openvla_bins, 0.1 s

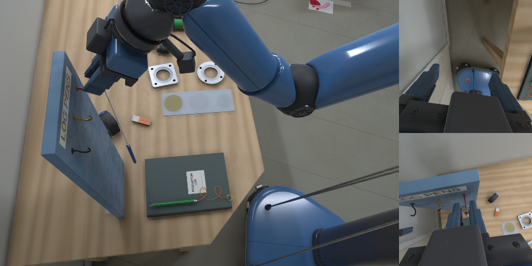R -169 -85 477, -64 38 66, -11 -90 41, 17. L -114 389 587, -6 42 90, 9 -90 43, 94. Camera 1683, 6 -42 -90

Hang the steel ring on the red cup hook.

125 130 132 128 126 129 37 128 128 128 128 128 128 255
